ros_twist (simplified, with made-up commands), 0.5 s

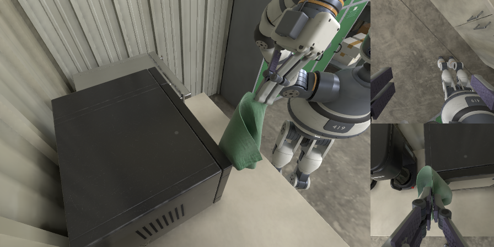R 390 -389 408, 49 -29 -82, -73 -65 -21, 2. L 338 220 273, 1 0 -100, 0 -100 0, 120. Camera 702 -455 662, -60 -20 -77, -28 96 -3

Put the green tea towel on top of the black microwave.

right_twist: {linear: {x: -0.007, y: -0.013, z: 0.004}, angular: {x: 0.63, y: -0.52, z: -1.16}}
right_gripper: {position: 0.000}
left_twist: {linear: {x: 0.000, y: 0.000, z: 0.000}, angular: {x: 0.00, y: 0.00, z: 0.00}}
left_gripper: {position: 0.120}
